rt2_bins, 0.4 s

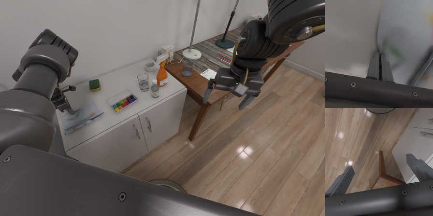R 441 -121 286, 0 0 -100, 0 100 0, 110. L 407 648 14, 0 0 -100, -59 -81 0, 2. Base. Camera 122 18 615, 59 15 -79, 24 -97 0

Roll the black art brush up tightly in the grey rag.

0 128 128 128 128 128 128 0 114 109 171 128 128 128 248 128 128 128
